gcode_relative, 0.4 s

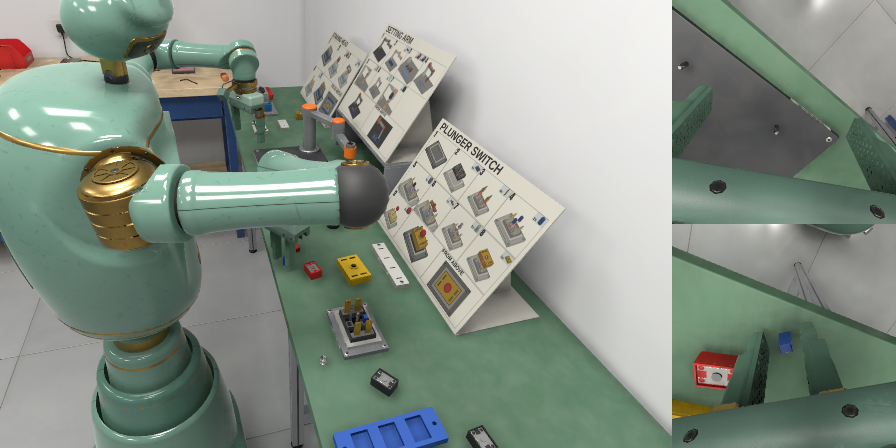R 326 -75 928, -1 0 -100, -51 86 0, 27. L 358 401 1027, 1 0 -100, -38 93 0, 110. Base. Camera 130 -827 1537, 32 77 -56, 93 -36 4

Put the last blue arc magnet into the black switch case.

T1 G91 G1 X-0.6 Y-0.2 Z-3.1
